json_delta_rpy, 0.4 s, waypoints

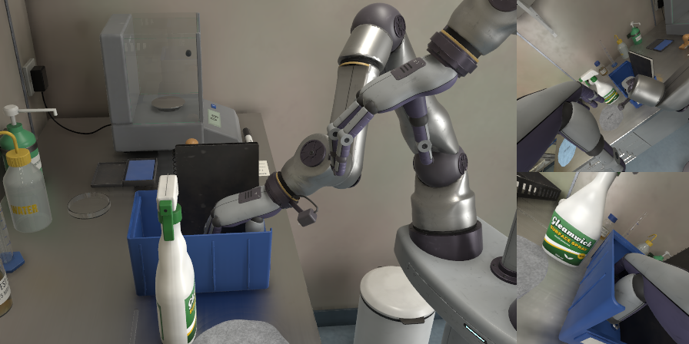R 568 -114 39, 16 -8 -98, 90 -40 18, 14, tips 17 32 136, 24 66 138, 5 59 138, -13 65 133. L 407 66 298, 0 0 -100, -93 36 0, 106, tips 17 12 136, 28 -115 137, 6 -116 138, -18 -116 134. Camera 840 607 643, -36 -80 -48, -91 41 1

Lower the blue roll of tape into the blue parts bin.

{"right": {"position": {"x": 0.6, "y": 0.2, "z": -2.4}, "grip": 0.00, "thumb": {"thumb_x": 0.5, "thumb_y": 3.0, "thumb_z": -0.5}, "index": {"index_x": 0.0, "index_y": -1.0, "index_z": -0.5}, "middle": {"middle_x": 0.0, "middle_y": -1.5, "middle_z": -0.5}, "ring": {"ring_x": 0.0, "ring_y": -1.7, "ring_z": -0.7}}, "left": {"position": {"x": 0.0, "y": 0.0, "z": 0.3}}}
